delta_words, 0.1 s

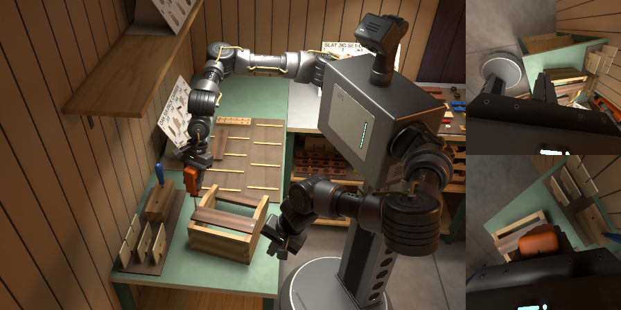R -168 964 996, -18 95 -26, -86 -2 51, 42. L 81 953 702, -28 95 15, -84 -32 45, 0. Base. Camera 1264, -2 65 76, 100 3 0

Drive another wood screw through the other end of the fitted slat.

R left 1 down 12 cw 1 tipright 1 close 10 L left 2 down 1 near 1 tipaway 0 open 5 B500500500
